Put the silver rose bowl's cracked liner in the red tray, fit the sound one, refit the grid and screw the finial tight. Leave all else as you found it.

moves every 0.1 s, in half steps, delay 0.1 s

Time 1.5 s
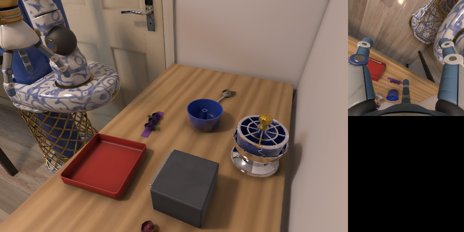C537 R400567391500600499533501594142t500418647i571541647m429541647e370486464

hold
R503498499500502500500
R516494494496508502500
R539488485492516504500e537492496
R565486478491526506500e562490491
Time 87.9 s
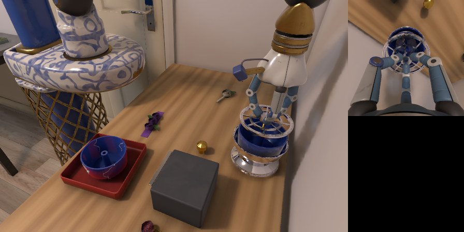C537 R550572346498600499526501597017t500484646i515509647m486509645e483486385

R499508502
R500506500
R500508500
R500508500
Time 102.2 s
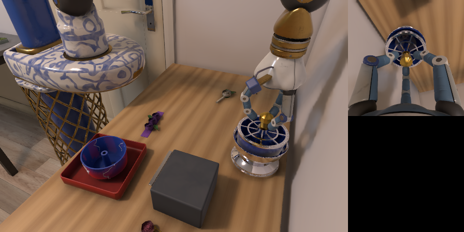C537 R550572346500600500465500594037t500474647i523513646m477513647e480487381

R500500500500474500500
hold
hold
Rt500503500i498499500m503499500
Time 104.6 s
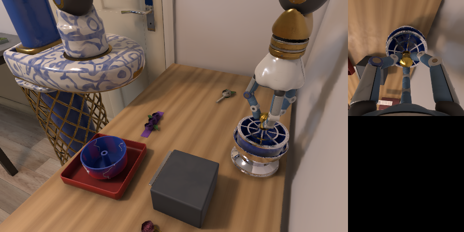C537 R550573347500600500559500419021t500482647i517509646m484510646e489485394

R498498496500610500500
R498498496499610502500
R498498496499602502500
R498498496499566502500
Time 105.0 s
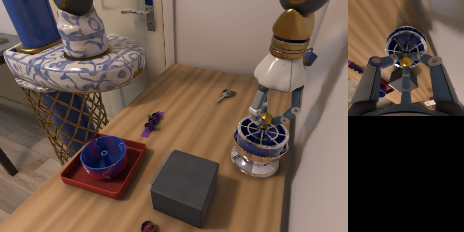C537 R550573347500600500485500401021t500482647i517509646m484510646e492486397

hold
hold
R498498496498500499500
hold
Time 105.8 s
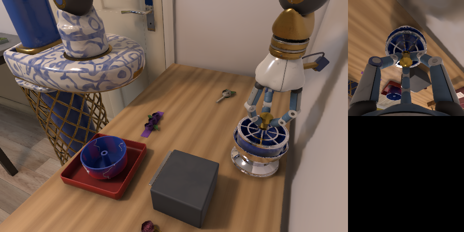C537 R550573347500600500476500403022t500481647i517509646m483509647e492486398

R498496496500414500500i501501500m499501500
R497496498500394500500t500499499i502501500m499502499
R498498499500388500500t500499499i502501500
R498500499500388500500t500496499i505502500m496503500
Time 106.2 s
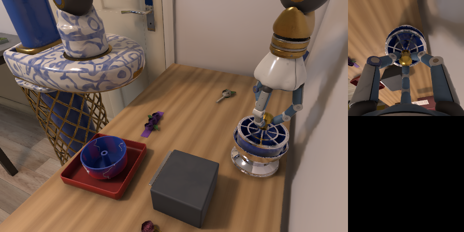C537 R550572346500600500542500409027t500478647i519511646m482510646e490485395

R500500500501390498500t500495499i506503500m495503500
R499500502503390499500
R499500502502390501500t500499500i501501500
R500500500500390500500
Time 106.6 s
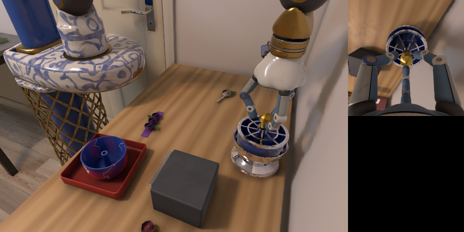C537 R550573346500600500594500467038t500473646i524513646m477513646e487485391

R502500501501392498500
R502498501501390498500
R500500500500390500500
R500500500500392500500
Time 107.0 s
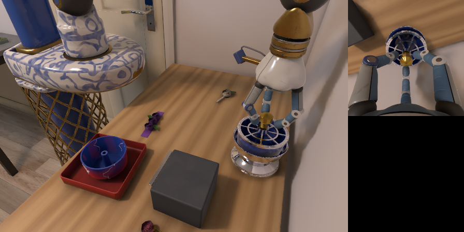C537 R550573346500600500590500544037t500474647i523513646m477513646e485485387

R499500502501392498500
R499498502501390498500
R500498500500390500500
R502500501500390500500
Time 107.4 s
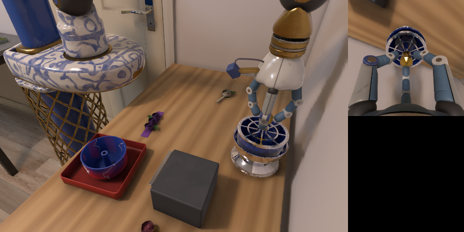C537 R550572346500600500523500597037t500474647i523513646m477513646e482486384

R500502500501392498500
R500500500501392498500
R500498500500398500500
R500498500500434500500
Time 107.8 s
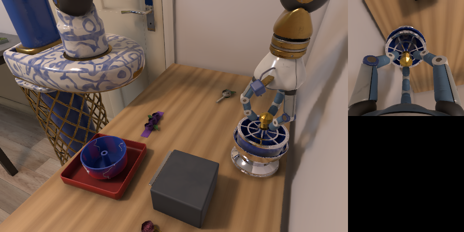C537 R550572346500600500457500590037t500474647i523513646m477513646e480487381

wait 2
R499500502500500500500
hold
R500500500
Rt500503500i498499500m502499500
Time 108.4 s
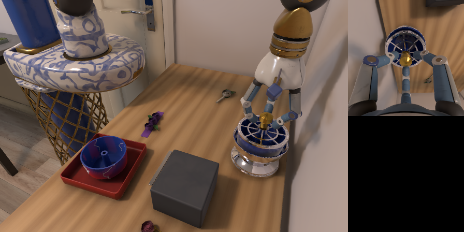C537 R550572346500600500447500585037t500474647i523513646m477513646e480487380

Rt500508500i493496500m507496500
R500502500t500512500i490494500m510494500
Rt500505500i493496500m507496500
R500500500500508500500t500504498i494497497m505497497
R499502502500544500500t500512493i485492490m515491490
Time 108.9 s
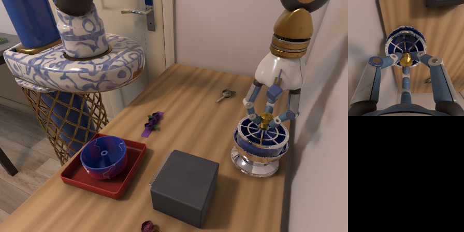C537 R550573346500600500447500585024t500480648i518510648m482510647e480487380

R500504500500584500500t500520488i476487483m523486483
R500502500500604500500t500520489i476487484m524486484
R500500500499608502500t500519490m523486485
R500500500499610502500
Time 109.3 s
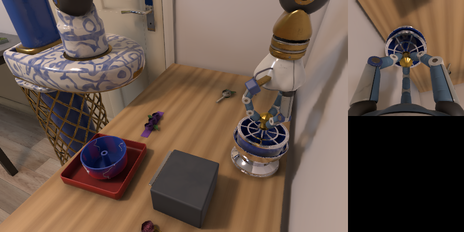C537 R550573346500600500504500600021t500482645i517509645m484510645e482486383

R500500500499610502500
R500500500500610500500t500518490m522485486
R500500500500608500500
R498500499500610500500
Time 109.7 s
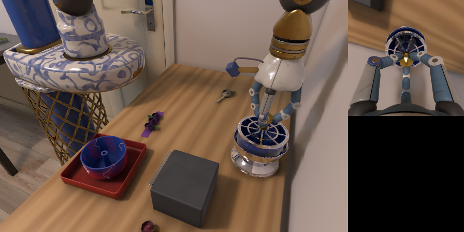C537 R550573346500600500574500568021t500482645i517509645m484510645e484485387

R499500497499610502500
R499500497499610502500
R499500497499610502500
R499500497500610500500
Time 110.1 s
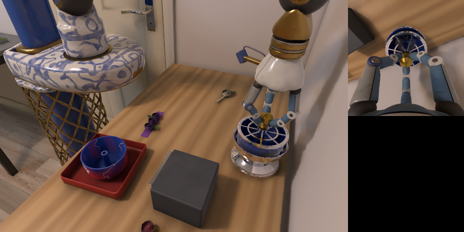C537 R550573347500600500600500495021t500482645i517508645m484510645e487485390

R499498497500608500500
R499498497499608502500i476489485m521485486
R499500497499610502500
R498500496499610502500
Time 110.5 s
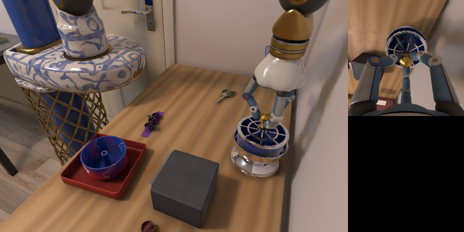C537 R550573347500600500559500419021t500481646i517508645m484509645e489485394

R498498496499610502500
R498498496499610502500
R498498496498602499500
R498498496498564499500
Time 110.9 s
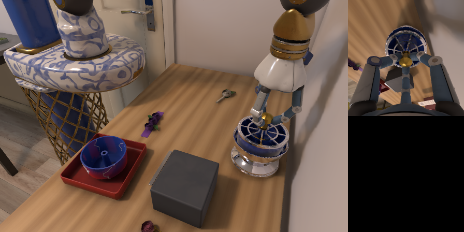C537 R550573347500600500494500400021t500481646i517508645m483509645e491486397

R498498496500526500500
hold
Rt500520490i477490486m521486486
Rt500515492i482493490m516489490
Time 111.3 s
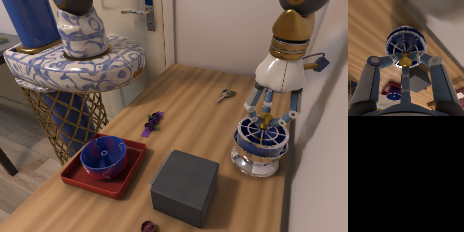C537 R550573347500600500474501404021t500481646i516508645m483509645e492486398

R497496498t500505498i494497497m506496497
R497496498499490502500t500499500i501500500m500501500
R497496498500454500500t500499500m499501500
R498496499500414500500t500499500i501501500m499501500
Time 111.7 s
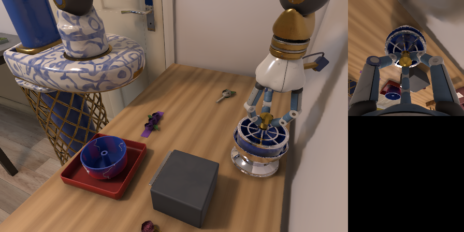C537 R550573346500600500486500401025t500478646i518509646m482509646e491486397

R498498499500394500500t500499500i501501500m498501500
R500500500500390500500t500498499i502501499m498502500
R500500500500390500500i502501499m498501500
R500498500501392498500
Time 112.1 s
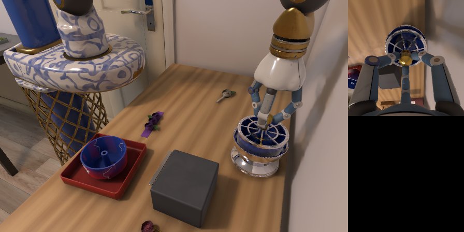C537 R550573346500600500560500420030t500476646i520510645m480511645e489485394

R499498502503392499500i501500500
R499500502500390500500m499501500e493500488
R502500501500390500500i501501501
R502500501500392500500
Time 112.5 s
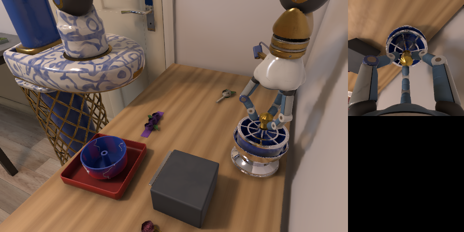C537 R550573346500600500599500487032t500476645i521511645m479511645e487485391

R500500500501392498500t500499501m499501501
R500500500501392498500i501501501m499501501
R499498502500392500500t500498501i501501501m498501501
R500500500500390500500
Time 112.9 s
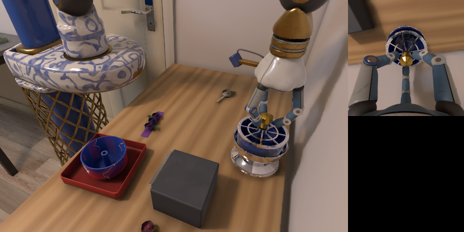C537 R550573346500600500580500561035t500474646i522512646m478512646e484485387

R500500500500392500500i501501500m499501500
R500500500500392500500
R499500502500390500500
R499500502503390499500
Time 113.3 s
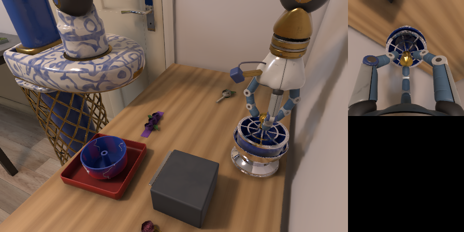C537 R550573346500600499513501599037t500474647i523513646m477513646e482486384

R500500500503390499500
R500500500501398498500
R502498501498436499500
R500498500500474500500
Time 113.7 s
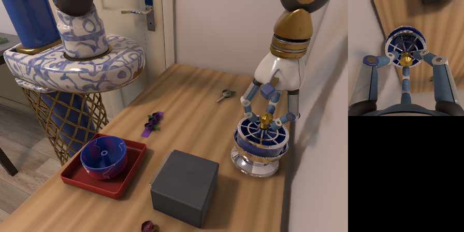C537 R550573346500600500449500586037t500474647i523513646m477513646e480487381

R502500501500496500500
R500500500
hold
hold
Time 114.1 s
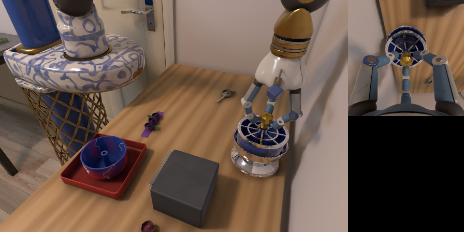C537 R550573346500600500447500585037t500474647i523513646m477513646e480487381

hold
R500500500t500505500i496498500m505497500
R500502500t500511500i491495500m509495500
Rt500512500i490495500m510494500
R500500500500508500500t500503499i497498499m503498499
R499500502500544500500t500508496i489494494m511494494
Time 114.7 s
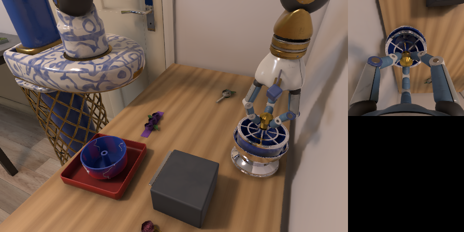C537 R550573346500600500448500585024t500481648i518510647m482510648e480487381

R499504502500584500500t500516490i479488486m521488486
R498502499500604500500t500521488i474487483m525485483
R498500499499608502500t500520489m523486484
R498500499499610502500
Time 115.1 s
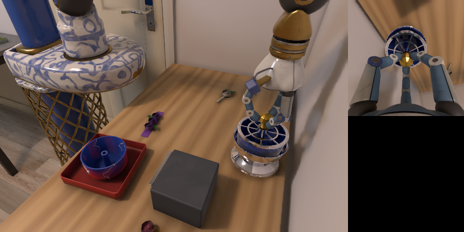C537 R550573346500600500504500600021t500482646i517509646m484509646e482486384

R500498500499608502500i476487485
R500498500500610500500
R500498500500610500500
R500498500500608500500
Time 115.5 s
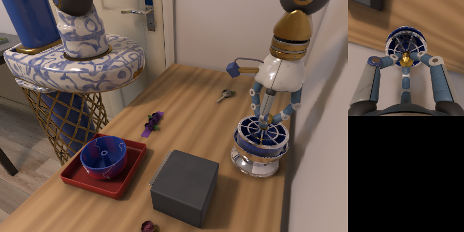C537 R550573346500600500574500567021t500482646i517509646m484509645e484485387

R500498500499610502500
R500498500499610502500
R500498500500608500500
R500498500500608500500
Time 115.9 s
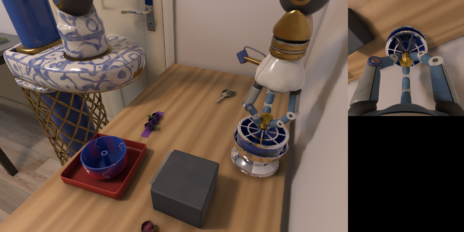C537 R550573346500600500600500494021t500482646i517509646m484509645e487485391

R500498500499608502500
R499498497499610502500
R499498497499610502500
R499498497500610500500
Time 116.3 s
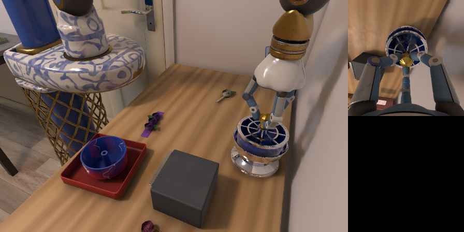C537 R550573346500600500567500426021t500481646i518509646m484509645e489486394

R499498497497610501500
R499498497497608501500
R499498497499602502500
R499498497500566500500
